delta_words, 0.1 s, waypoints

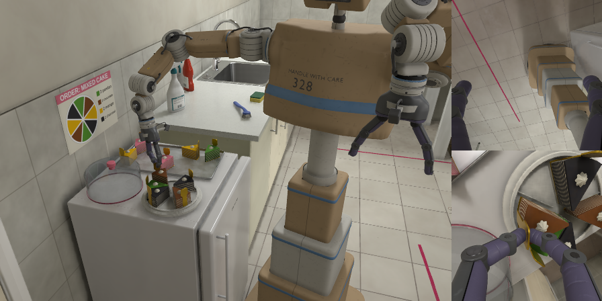R -269 710 1203, 15 97 -19, 61 -24 -75, 0, tips 0 -8 145, 0 6 146. L 338 381 660, 0 100 0, -85 0 52, 126, tips 0 75 146, 0 -74 147. Base. Camera 824, 0 48 88, 100 1 0

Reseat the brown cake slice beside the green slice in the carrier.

R away 1 tipaway 0 open 1t500508496i500488494 L up 1 away 1 tipaway 0 B500500500
